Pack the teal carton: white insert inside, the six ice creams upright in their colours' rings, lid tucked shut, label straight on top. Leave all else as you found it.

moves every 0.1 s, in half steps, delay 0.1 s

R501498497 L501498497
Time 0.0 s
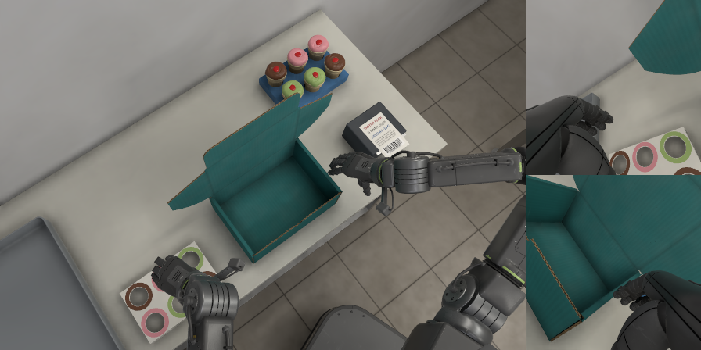C571 R552752332500600500417500556080t513490603i518589604m503590605r489590602l476588586e647703318 L461730274500600500583500444080t513510603i518411604m503410605r489410602l476412586e486686185

hold
Li501500500r500509501l500502501
Lm501500500r500536496l502520506
Li502500500m502500500r502554473l505545497
Lr502544457l506551473
Lr502520462l503532461
Ll502510471
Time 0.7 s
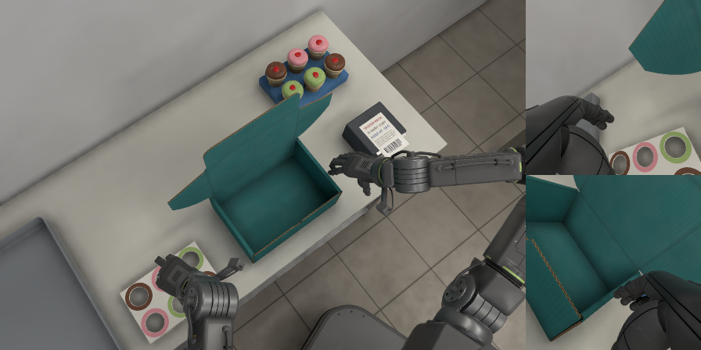C571 R552752332500600500417500556080t513490603i518589604m503590605r489590602l476588586e647703318 L461730275500600500583500444080t513510603i520411604m505410605r491464578l481458582e486686185

Ll500500486
Lr500499496
Ll500499498
Ri501500500r500491501l500498501 Ll500500499
Rm501500500r500464495l502480506
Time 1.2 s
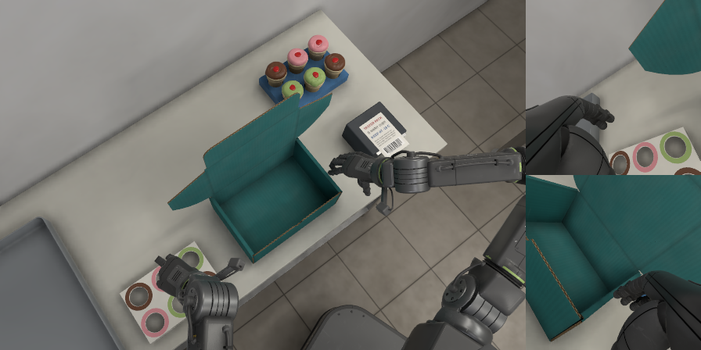C571 R552752332500600500417500556080t513490603i518589604m503590605r489590602l476588586e647703318 L461730275500600500583500444080t513511603i520411604m505410605r491466556l482467551e486686185

Ri502500500m502500500r502446473l505455497
Rr502457456l506449473
Rl503468461
Rl502490471
Rl500500486
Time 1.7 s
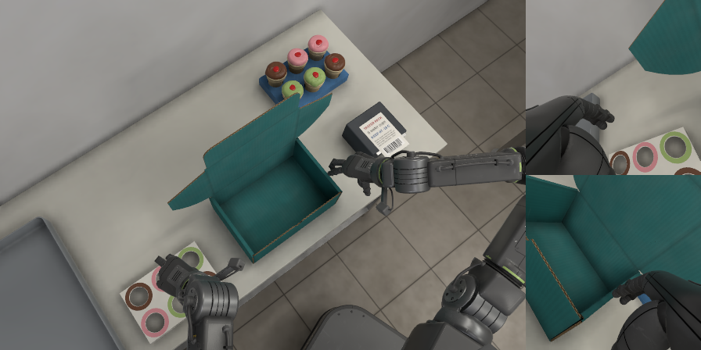C571 R552752332500600500417500556080t513490603i520589604m505590605r491533563l482532565e647703318 L461730275500600500583500444080t513511603i520411604m505410605r491466556l482467550e486686185

Rr500501496
R502496496l500501497 L501496497
R502488496l500500499e498490501 L501490497e498492501
R502476496e498478501 L501478497e498480501
R501464497e498464501 L502464496e498464501
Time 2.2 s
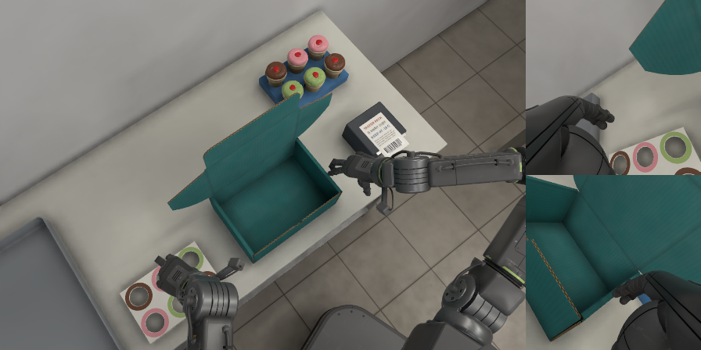C571 R552752332500600500417500556080t513489603i520589604m505590605r491534556l482533550e647702318 L461730275500600500583500444080t513511603i520411604m505410605r491466556l482467550e486686185

R501452497e498452501 L501452494e500454500
R501440497e498446501 L501438494e501446502
R501430497e499440498 L501430497e501442502
R501432497e500440500 L501434497e501442502
R501434497e500440500 L501436497e499442503
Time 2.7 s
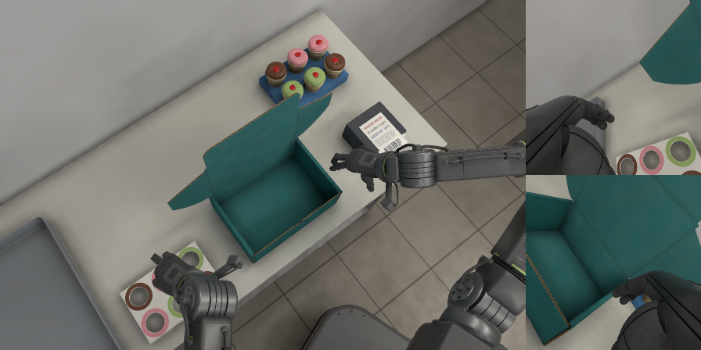C571 R552742332500600500417500556080t513489603i520589604m505590605r491534556l482532550e647693318 L461720274500600500583500444080t513511603i520411604m505410605r491466556l482467550e486677185

R502438499e498442501 L501440497e499442503
R502440499e498442501 L501440497e499442503
R502440496e498442501 L501440497e499444503
R502442496e498442501 L501442497e498444501
R502442496e498442501 L502442496e498444501
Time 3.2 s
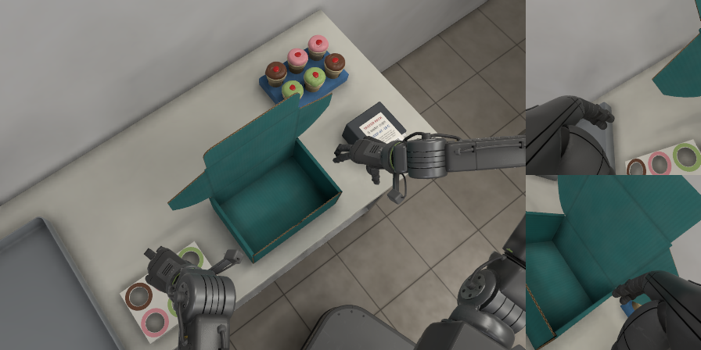C571 R552730332500600500417500556080t513489603i520589604m505590605r491534556l482532550e647682317 L461708275500600500583500444080t513511603i520411604m505410605r491466556l482467550e486665185

R501440497e498442501 L501442494e498442501
R501440497e498442501 L501440497e500442500
R501440497e498442501 L501440497e501442502
R502444496e498442501 L501444497e499444503
R502442496e498442501 L501442497e498444501
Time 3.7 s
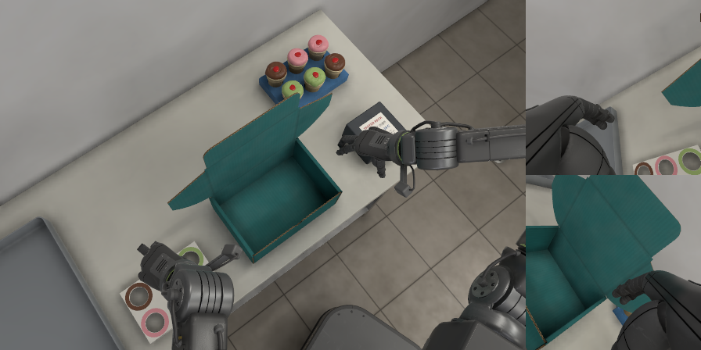C571 R552718332500600500417500556080t513489603i520589604m505590605r491534556l482532550e647670317 L461696275500600500583500444080t513511603i520411604m505410605r491466556l482467550e486654185

R502440496e498440501 L499440496e498444501
R501440497e498442501 L499440496e498442501
R501440497e497442502 L501440494e500442500
R501440497e497442502 L502442496e499444503
R501442497e498442501 L502444496e499444503
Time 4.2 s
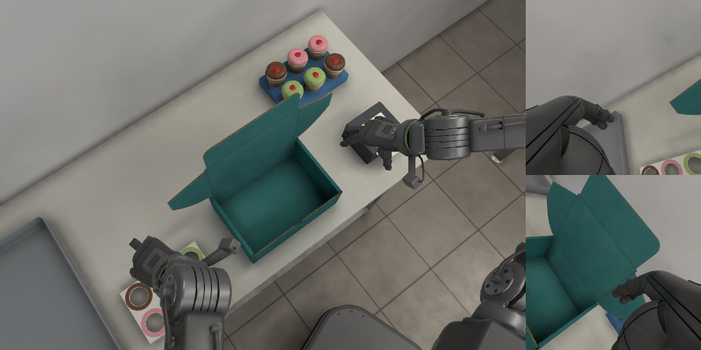C571 R552707332500600500417500556080t513489603i520589604m505590605r491534556l482532550e647658317 L461685275500600500583500444080t513511603i520411604m505410605r491466556l482467550e486642185

R502448496e497444502 L501450497e498446501
R502458496e498452504 L501460497e497452502
R502472496e498466504 L501472497e497466502
hold
hold
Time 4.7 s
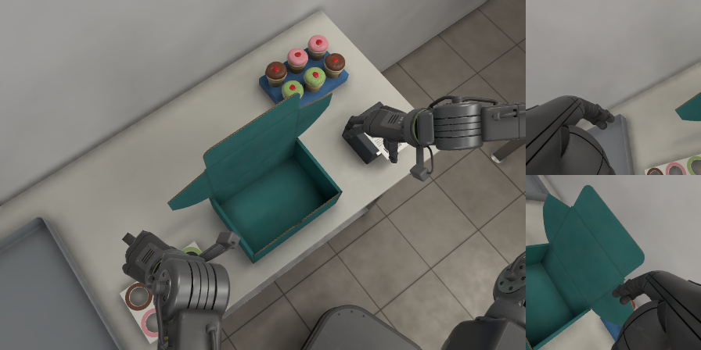C571 R552697332500600500417500556080t513489603i520589604m505590605r491534556l482532550e647648318 L461676275500600500583500444080t513511603i520411604m505410605r491466556l482467550e486632185

hold
hold
B500498500
L501496494 B501491500
B503479501
B505466501
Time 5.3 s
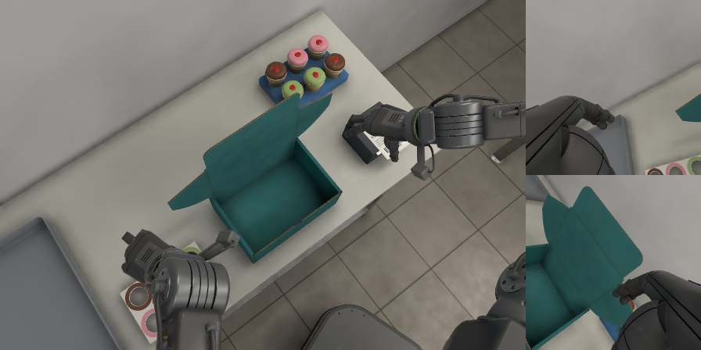C571 R552696332500600500417500556080t513489603i520589604m505590605r491534556l482532550e648647319 L461675275500600500583500444080t513511603i520411604m505410605r491466556l482467550e486631186

B507456502
B508450502
B508446502
B508445501
B508448501
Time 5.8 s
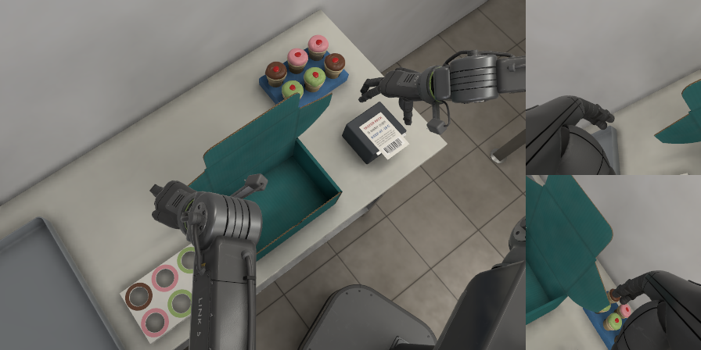C571 R562697354500600500417500556080t513489603i520589604m505590605r491534556l482532550e657647340 L471675296500600500583500444080t513511603i520411604m505410605r491466556l482467550e496631206

B507455502
B505464502
B504475501
B502488500
hold
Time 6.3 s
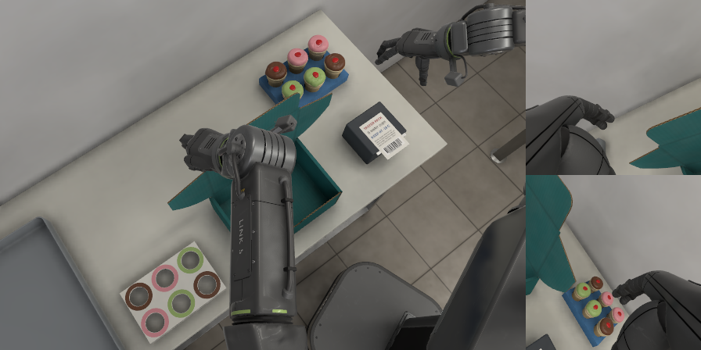C571 R571697374500600499417500555080t513489603i520589604m505590605r491534556l482532550e666647360 L481675316500600499583500445080t513511603i520411604m505410605r491466556l482467550e506631225

hold
hold
hold
hold
hold
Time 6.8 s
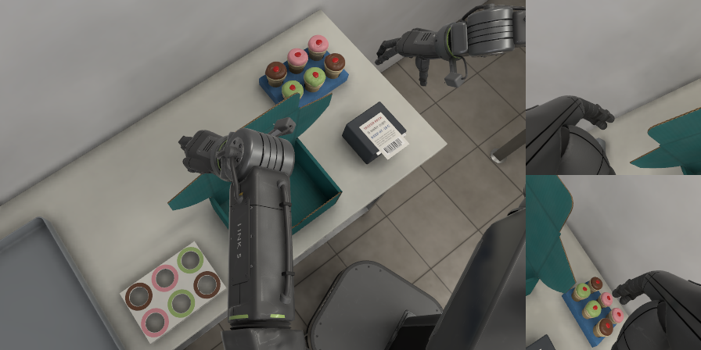C571 R570696373500600500417500555080t513489603i520589604m505590605r491534556l482532550e666647361 L480675314500600500583500445080t513511603i520411604m505410605r491466556l482467550e506631226

hold
hold
hold
hold
hold
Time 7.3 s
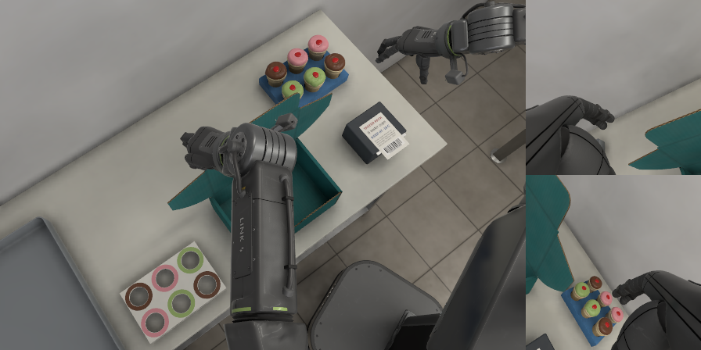C571 R571697374500600500417500555080t513489603i520589604m505590605r491534556l482532550e666647361 L481675316500600500583500445080t513511603i520411604m505410605r491466556l482467550e506631226

hold
hold
R501498509499502503500
R501498531498504508500e507526507
R502500564497506514500e514556514
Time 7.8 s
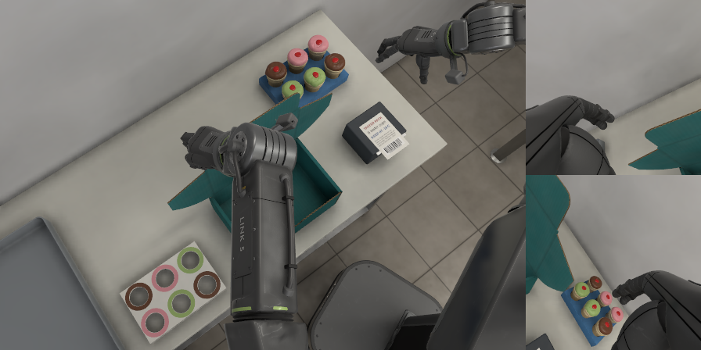C571 R571697374500600500417500556080t513489603i520589604m505590605r491534556l482532550e666647361 L481675316500600500583500445080t513511603i520411604m505410605r491466556l482467550e506631226

R500510597495508521500e515582522
R495528622494508523500e506606530
R484550634496504522500e485620539
R466572632498498518500e462626547
R443588616503492512500e433622550 Le499502503
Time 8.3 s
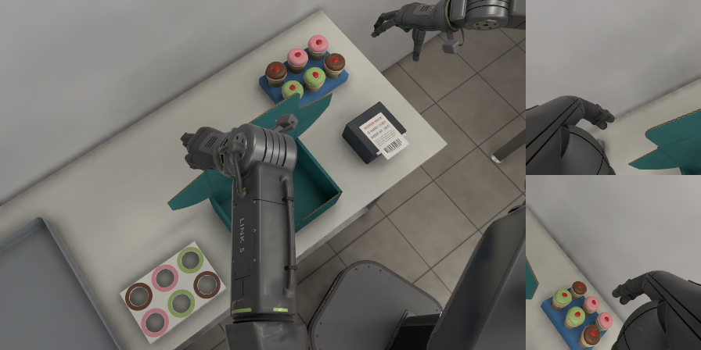C571 R570700393487599496420492559080t513489603i520589604m505590605r491534556l482532550e668663365 L481675316500600500583500445080t513511603i520411604m505410605r491466556l482467550e506631226

R422594596508486504500e411606550
R407586572515480497500e394580547
R404570555522478493500e394550540
R413550539522478490500e405528530
R435530525520484491500e425512521
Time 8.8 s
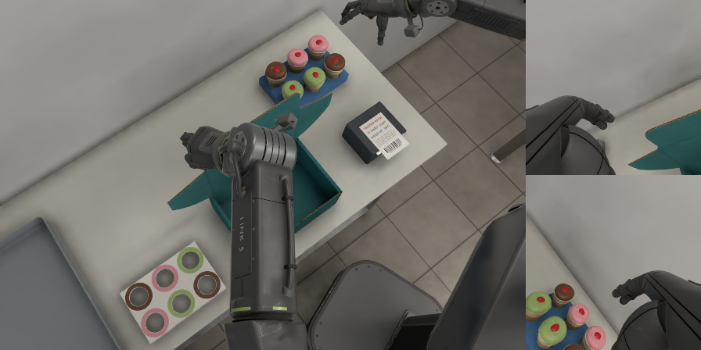C571 R556717413484599498415487551080t513489603i520589604m505590605r491534556l482532550e652682374 L481675316500600500583500445080t513511603i520411604m505410605r491466556l482467550e506631226

R460514512516490494500
R482504505
R493500500504498499500
R499498498
hold
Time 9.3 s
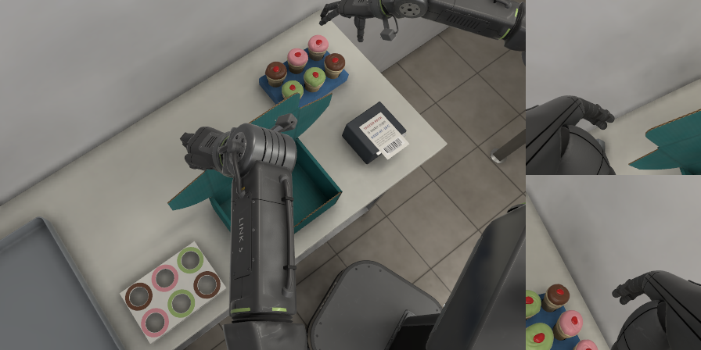C571 R547721417487599506411486543080t513489603i520589604m505590605r491534556l482532550e643684377 L481675316500600500583500445080t513511603i520411604m505410605r491466556l482467550e506631226

hold
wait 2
R501496494
R503496493
hold
R501496494
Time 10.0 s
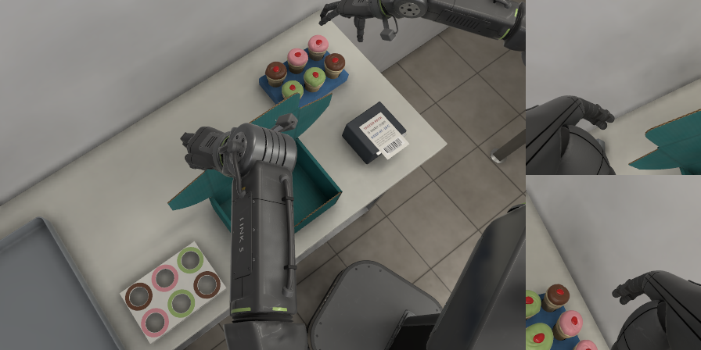C571 R547721417487599506411486543080t513489603i520589604m505590605r491534556l482532550e643684377 L481675316500600500583500445080t513511603i520411604m505410605r491466556l482467550e506631226

hold
hold
R475516495t500504501i500493501m500496500 L489530481500502500500t500496501i500507501m500504500
R448534494t500505501i500492501m500495500 L475562463500504500500t500490501i500513501m500510500
R416550494m500495500 L460594447500508500500t500489501i500514501m500512500
R395556494t500506500i500498500m500495500 L449614438500512500500t500487500i500509500m500512500e463552445
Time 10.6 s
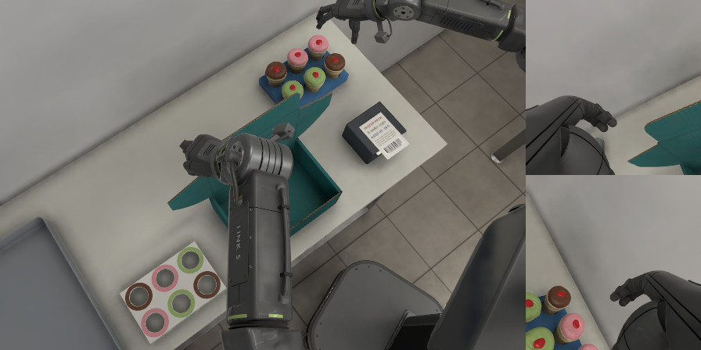C571 R543724416487599506411486543077t513494604i520582605m505586605r491534556l482532550e640685377 L479680313500600500582500443072t513504605i520421606m505417605r491466556l482467550e505632224

R385558493t500502500m500499500 L448624434500514500500t500495500m500505500e464558442
R383560494t500512502i500494501m500495501r500500498l501500499 L449626431500516500500t500495500i500502500m500505500e466562443
R388568495t500501500i500499500m500498500r500500499l501500500 L453626430502516499500t500489500i500505500m500505500r500500499l501500499e469566444
R398578496i500501500 L453626430502516499500t500498500i500501500m500502500r500500499l501500500e473568446
R417594495 L452626429500516500500t500492500i500504500m500504500l500500499e473580446
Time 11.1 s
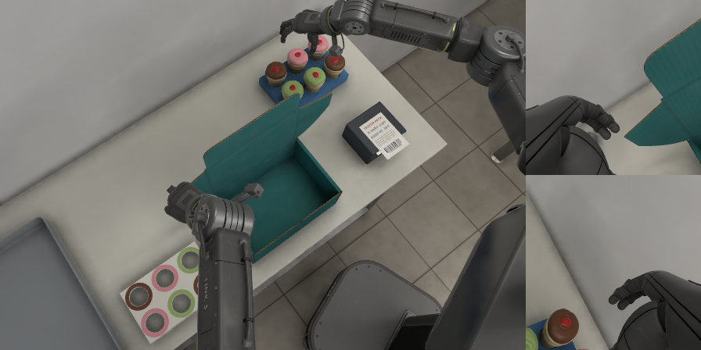C571 R520737416488599505411487543065t513501605i520578606m505580606r491534555l482532550e619692377 L468705301500600500576500436049t513490605i520430606m505428605r491466555l482468550e498644212

R436602495 L449626428500516500500t500504500i500498500m500499500r500500501l500499500e475592445
R461596495 L449626428500516500500m500499500e481586450
R481580496 L451626427500516500500e486588454
R493552497 L452626429501516502500e490588461
L455626429500514500500l500501500
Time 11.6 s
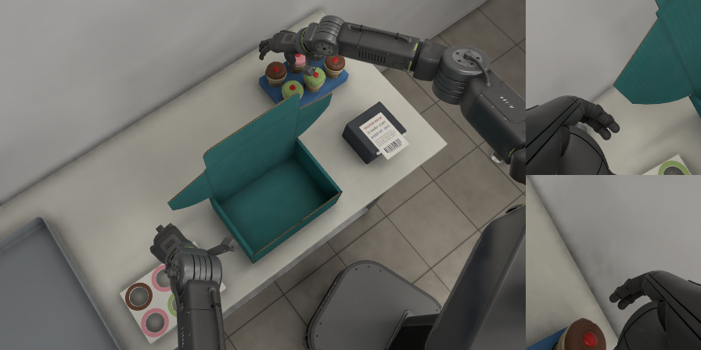C571 R509755416488599505411487543070t513498604i520580606m505581605r491534555l482532550e603700372 L458730287501600500569499427052t513493605i520428606m505428605r492466556l482467550e493660202

L453626430501514502500
L454628432500514500500
L459630439501514502500
L464628447501512502500e498576508
L477614462
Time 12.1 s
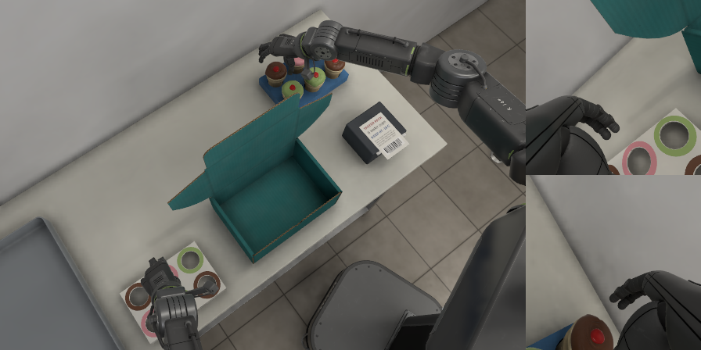C571 R509757416488599506411486543070t513498604i520580606m505581605r491534555l482532550e601702371 L448756274501600500561500421053t513494605i520428606m505428605r492466556l482468550e492675197

L489594476
L497560488
hold
hold
hold
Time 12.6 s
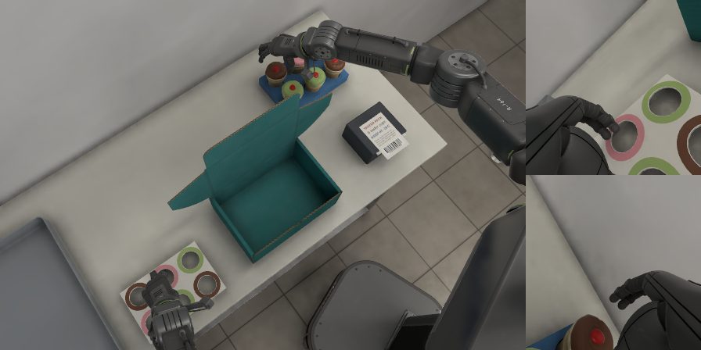C571 R509757416488599506411486543070t513498604i520580606m505581605r491534555l482532550e601702371 L446771270500600500559500419053t513494605i520428606m505428605r492466556l482468550e493685199

R503498498
hold
hold
L504498499
R504498499
L506496498
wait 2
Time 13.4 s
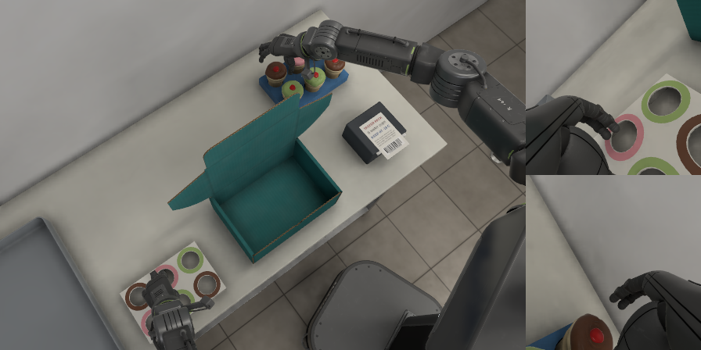C571 R509757416488599506411486543070t513498604i520580606m505581605r491534555l482532550e601702371 L446771270500600500559500419053t513494605i520428606m505428605r492466556l482468550e493685199

hold
hold
L504512499
L504526499
L504538499
L503542501
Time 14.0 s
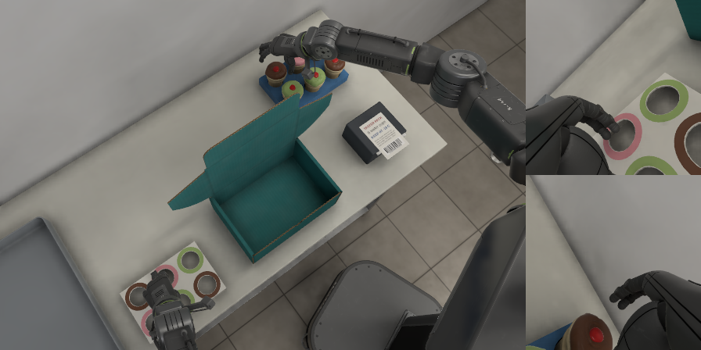C571 R510757416488599506411486543070t513498604i520580606m505581605r491534555l482532550e601702371 L446772270500600500559500419053t513494605i520428606m505428605r492466556l482468550e493686199

L503542501
L504538502
L504526499
L504514499
hold
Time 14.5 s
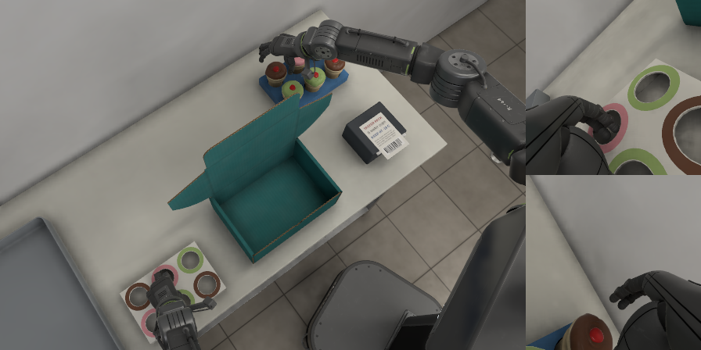C571 R509757416488599506411486543070t513498604i520580606m505581605r491534555l482532550e601702371 L446781271500600500559500419053t513494605i520428606m505428605r492466556l482468550e493691202

Lt500498500i500502500m500503500
Lt500492500i500508500m500508500
Lt500489500i500511500m500512500
Lt500489500i500512500m500512500
Lt500489500i500508500m500510500
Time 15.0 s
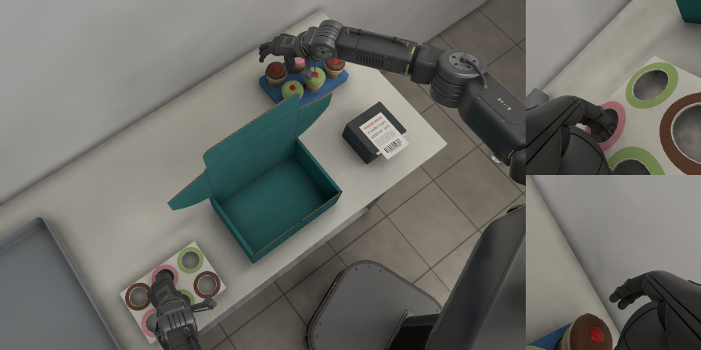C571 R510757416488599506411486543070t513498604i520580606m505581605r491534555l482532550e601702371 L446781271500600500559500419039t513487605i520435606m505435605r492466556l482468550e493691203

Lt500495500i500506500m500505500
Lt500496500i500504500m500503500
Lt500498499i500503499m500502499r500500499
L504494499t500493498i500504499m500504499r500500498l501499499
L504478499t500499500i500501500m500501500r500500499l501500500
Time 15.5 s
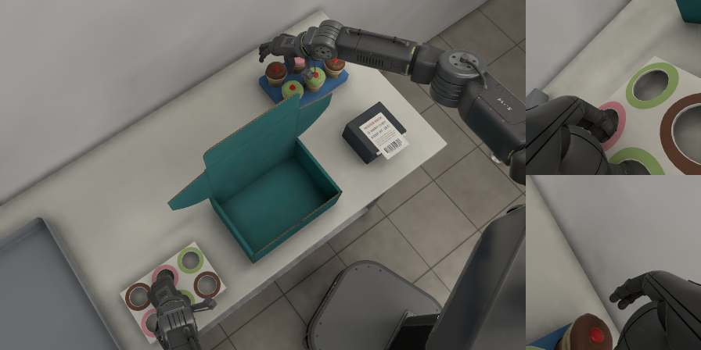C571 R509757416488599506411486543070t513498604i520580606m505581605r491534555l482532550e601702371 L446781271500600500559500419020t513478605i520445605m505445605r492466556l482468550e493691203

L506454501t500496499i500503499m500502499
L510426508t501494499i499505499m500502499r500500498l500500498
L520404515t501493498
L535388534m500502499r500500497l501500498
L551384550i500504499m500502500l501500498
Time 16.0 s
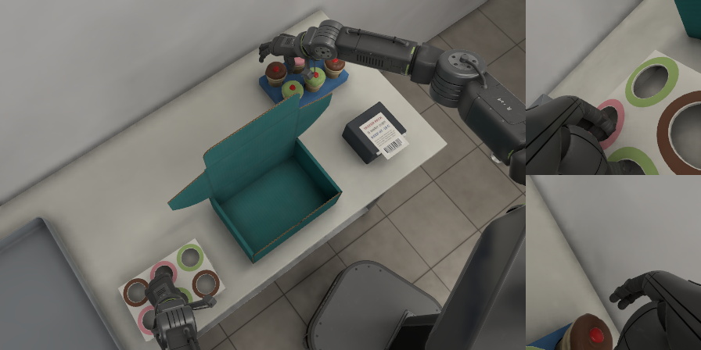C571 R509757416488599506411486543070t513498604i520580606m505581605r491534555l482532550e601702371 L447772272500600501559501419013t513474604i520447605m505448604r492466553l482467548e493687199

L569390567t500497500m500501500r500500498e494452506
L583404577t500498500r500500498l500500498
L597424584t500499500i499502499m500499500
L607442587t501499500i499501500m500499501r500499499l500499499
L615462589t501500500m500498501l500499500
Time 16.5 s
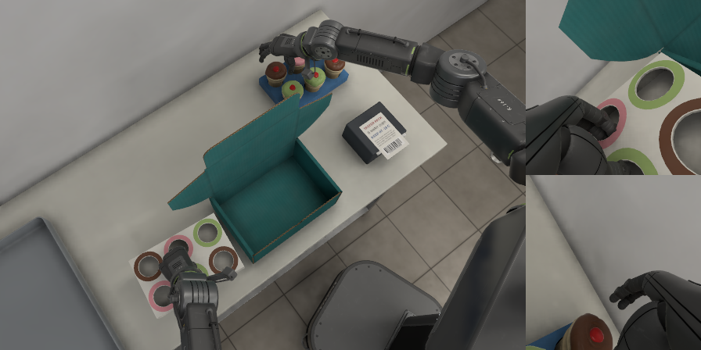C571 R510757416488599506411486543070t513498604i520580606m505581605r491534555l482532550e601702371 L460752284500600500559500419013t512474604i520448605m505449604r492467550l482467545e492678198

L618476589i500501500r500499501l500500501e490496574
L621490590t501500500r500500502l500500502
L622498592500500500500m500499500
L622506592i500501500r500500502l500500502
L620508593e506520609
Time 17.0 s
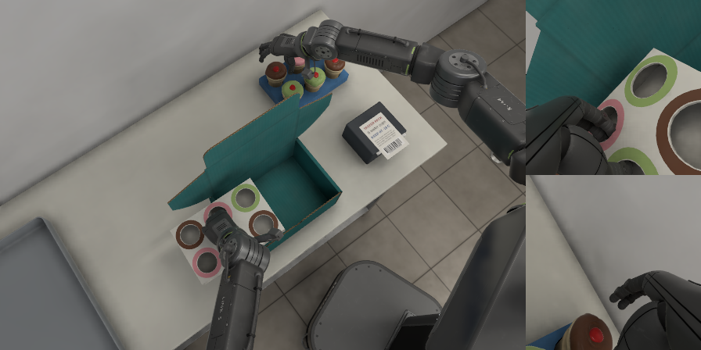C571 R510757416488599506411486543070t513498604i520580606m505581605r491534555l482532550e601702371 L483747302500600500559500419016t513476604i520447605m505447605r492466552l482466547e490678212

L616506593t499500500e514518618
L608504589r500500501e520518612
L586508575e523516598
L563512554t501499500l500500501e520518573
L536510531
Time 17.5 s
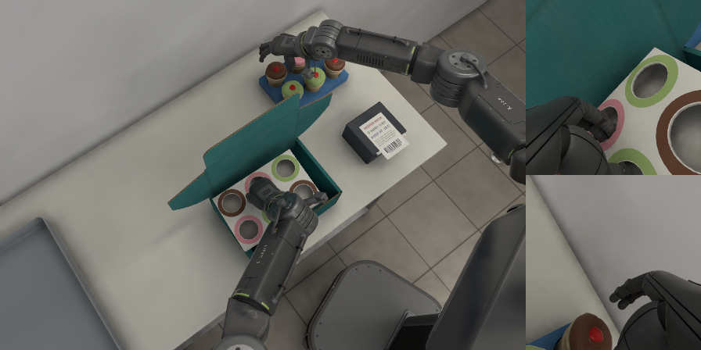C571 R510757416488599506411486543070t513498604i520580606m505581605r491534555l482532550e601702371 L505749321500600500559500419017t512476604i520447605m505447605r492466554l482467548e493681234

hold
hold
hold
hold
hold
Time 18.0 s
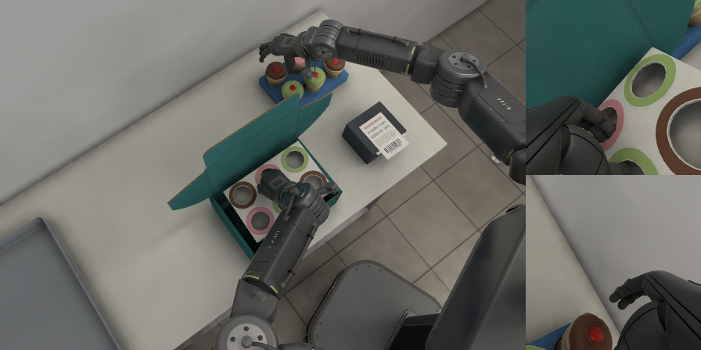C571 R510757416488599506411486543070t513498604i520580606m505581605r491534555l482532550e602702371 L509750325500600500559500419017t513477605i520447605m505447605r492466554l482467549e495683239

Lr500500501
L501500497
L499500496
hold
hold
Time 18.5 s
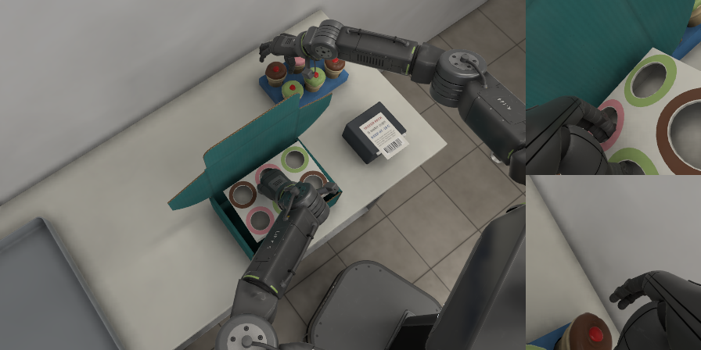C571 R510757416487599506411486543070t513498604i520580606m505581605r491534555l482532550e602702371 L509750325500600500559500419017t513477605i520447605m505447605r492466555l482467549e495683239

hold
L501508497493496512500
L502520496486492522500
L502544496486490522500
L502564496490492517500
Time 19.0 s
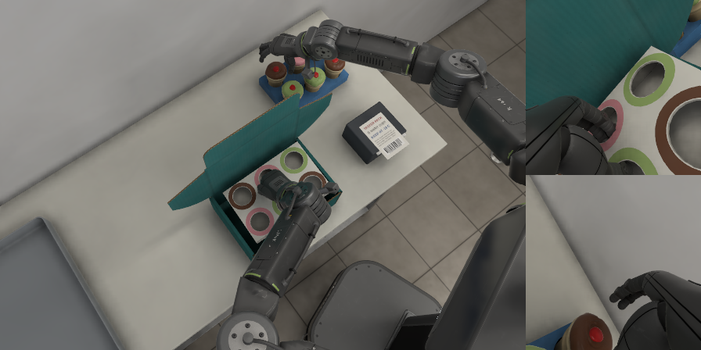C571 R510757416488599506411486543070t513498604i520580606m505581605r491534555l482532550e602702371 L509752325496600497560500420017t513476605i520447605m505447605r492466555l482467549e495683241

L501582497
L501590497e519550521
L499590496
L502584496
L502570496
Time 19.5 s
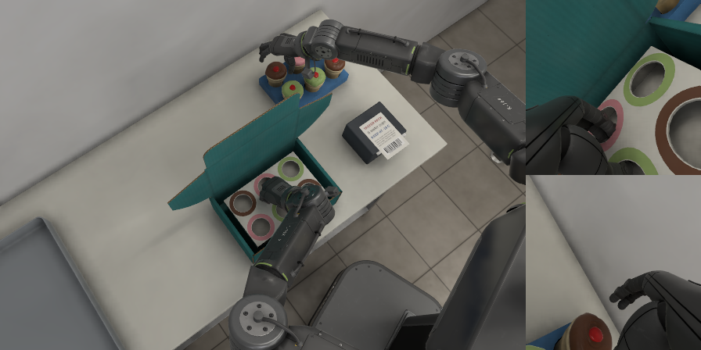C571 R510757416488599506411486543070t513498604i520580606m505581605r491534555l482532550e601702371 L508767325489599492563501423017t513476605i520447605m505447605r492466555l482467549e499692247

L502556496
L501546497
L501538497t500499500
L501526497t500499500i500501500
Lt500501500i500499500
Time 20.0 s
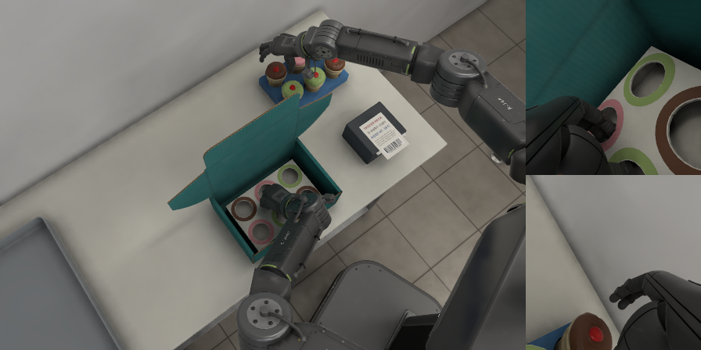C571 R510757416488599506411486543070t513498604i520580606m505581605r491534555l482532550e601702371 L509779325489599492563501422017t513477605i520447605m505447605r492466555l482467549e502700248

Lt500502500i500498500m500498500
Lt500502500i500498500m500497500
Lt500504500i500495500m500495500
Lt500509500i500490500m500491500l500500501
Lt500513500i500486500m500487500r500500501
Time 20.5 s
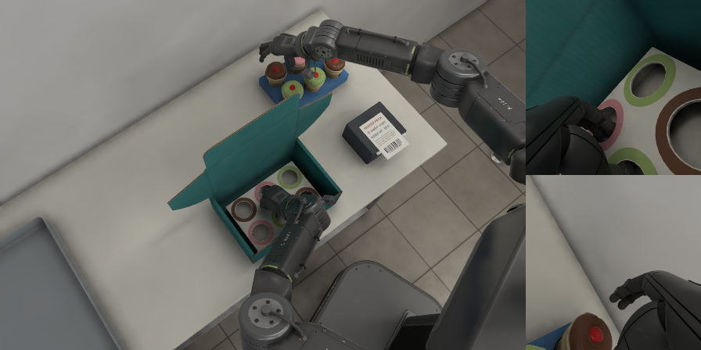C571 R510757416487599506411486543070t513498604i520580606m505581605r491534555l482532550e601702371 L509781325488599492563501423022t513479605i520444605m505444605r492466555l482467549e502701248

Lt500510500
Ll501501500
hold
hold
L501494497
L501472497e494480502
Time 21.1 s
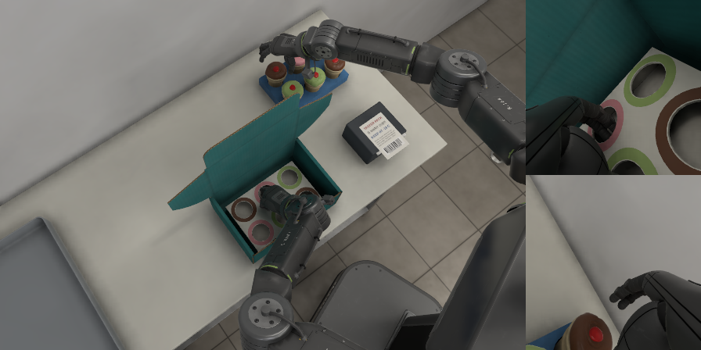C571 R510757416487599506411486543070t513498604i520580606m505581605r491534555l482532550e601702371 L508781325488599492563501423048t513491605i520431605m505431605r492466556l482467550e502701248

L501444497t500502500i500498500m500497501e486462497
L498420494500502500500t500508500i500492500m500492501e480448492
L495406489500504500500t500513500i500487500m500487500e474440479
L485394471501516497500t500513500i500487500m500487500e463426452
L474386450501528494500e456412424
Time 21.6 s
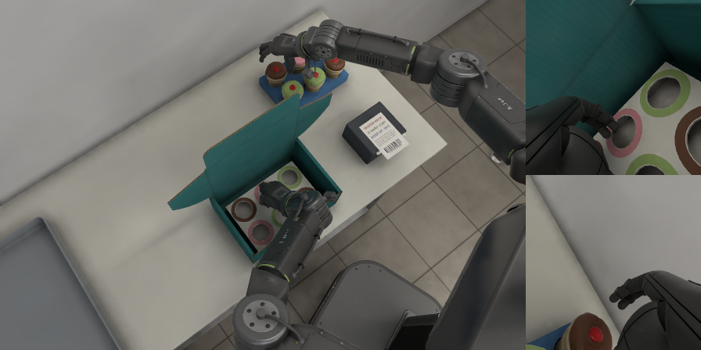C571 R510757416487599506411486543070t513498604i520580606m505581605r491534555l482532550e601702371 L508770324488599492563501422063t513498605i520423606m505423606r492466556l482468550e499694246

L459388429500538493500
L450394411502544492500
L442406397502546492500
L437418388502546492500
L434428383501546490500e501428347
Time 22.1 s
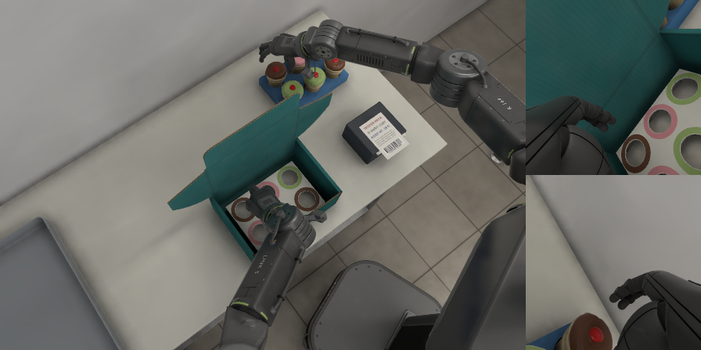C571 R510757416488599506411486543070t513498604i520580606m505581605r491534555l482532550e601702371 L500750312491599495542500409079t513506604i520415606m505415606r492466556l482468550e491677225

L431436380501546490500e514432360
L429442379502546489500
L426446379503544491500
L426444379504544492500
L429444384504542492500
